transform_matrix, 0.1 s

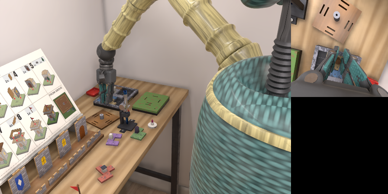R 789 -482 868, -1 17 -99, 100 1 -1, 15. Base. Camera 43 556 1574, 40 -78 -49, -90 -44 -3
matrix: -0.009 1.000 -0.013 0.789 0.986 0.011 0.168 -0.482 0.168 -0.011 -0.986 0.868; gripper: 0.015
base: 0.000 0.000 0.000

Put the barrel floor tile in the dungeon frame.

matrix: -0.019 1.000 -0.011 0.790 0.984 0.020 0.176 -0.482 0.176 -0.007 -0.984 0.866; gripper: 0.030
